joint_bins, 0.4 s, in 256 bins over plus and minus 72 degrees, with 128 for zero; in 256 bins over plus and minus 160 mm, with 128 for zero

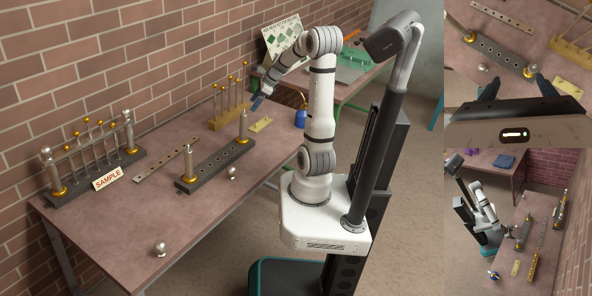R joints 72 8 121 38 49 82, 291 -383 1058, 48 1 -88, 3 -100 0, 79. Torso joints 492. Base. Camera 307 1081 1864, 7 -81 -58, -100 -9 1

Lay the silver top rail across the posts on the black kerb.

105 140 119 112 123 140 182 128 128 128 128
